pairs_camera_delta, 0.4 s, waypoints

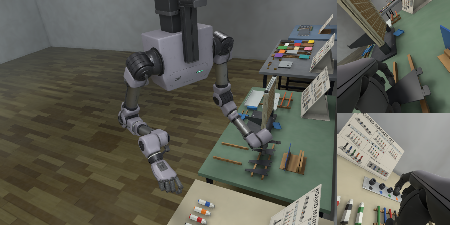R 12 325 1060, 14 97 22, 55 11 -83, 29, tips 15 16 109, 24 77 109, 5 44 74, -11 40 66, -27 37 60. L 586 241 1632, 11 85 52, -21 53 -82, 20, tips 15 -22 108, 23 -70 110, 5 -43 67, -12 -41 60, -27 -39 55. Base. Camera 1095, -10 -87 -49

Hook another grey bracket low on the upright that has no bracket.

R: position x=+0 y=+0 z=+0 grip=-1 thumb thumb_x=+0 thumb_y=+0 thumb_z=+0 index index_x=+0 index_y=+0 index_z=+1 middle middle_x=+0 middle_y=+0 middle_z=+0 ring ring_x=+0 ring_y=+0 ring_z=+0 little little_x=+0 little_y=+0 little_z=+0 | L: position x=+5 y=-10 z=-6 rotation rx=-1.8 ry=-0.8 rz=+1.7 grip=-14 thumb thumb_x=+0 thumb_y=-3 thumb_z=-1 index index_x=+0 index_y=+4 index_z=-1 middle middle_x=+0 middle_y=+0 middle_z=+1 ring ring_x=+0 ring_y=+0 ring_z=+0 little little_x=+0 little_y=+0 little_z=-1 | base forward=+0 left=+0 turn_left=+0.0
